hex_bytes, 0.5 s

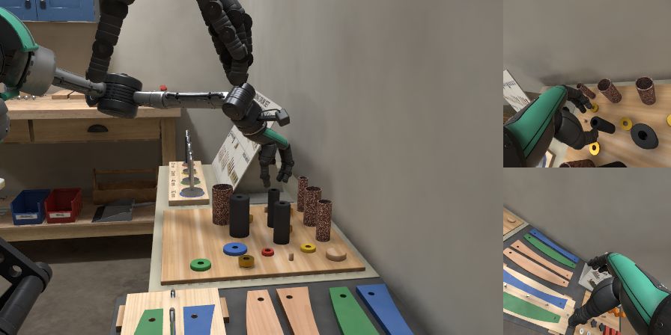R -72 31 418, 0 100 0, 99 0 12, 96, tips 15 -12 123, 21 106 124, 4 106 125, -13 107 122, -28 104 102. L 58 329 1060, 1 100 2, -66 2 -75, 40, tips 15 -20 124, 24 -74 125, 6 -74 125, -10 -40 66, -21 -39 60. Base. Camera 445, 0 27 96, 100 -1 0

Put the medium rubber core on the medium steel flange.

800800800800800800000800800800800800800800800800800800800800800800804810968800800800B4E8087BA8077F684680D80085280780080080080C80A805800800800
